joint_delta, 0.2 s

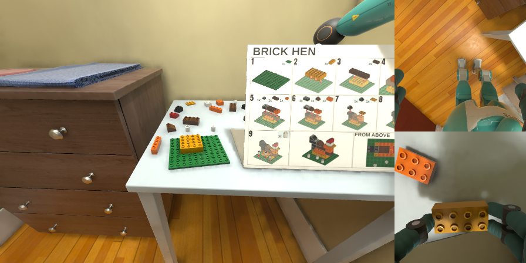R joints -48 92 29 87 -78 62 -46, 224 -669 59, 0 0 -100, -88 -47 0, 57, tips 0 -37 145, 12 37 147, -12 37 146. L joints 108 60 -49 113 -61 111 -4, 348 132 390, 0 0 -100, 0 -100 0, 126, tips 0 75 145, 12 -74 147, -12 -74 147. Torso joints 466. Base. Head -46 32. Camera 170 -64 257, 59 -61 -53, -72 -70 0

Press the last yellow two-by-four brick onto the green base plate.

R494497515502497509501485t500532490i500472493m500472493 B500500500 E501500
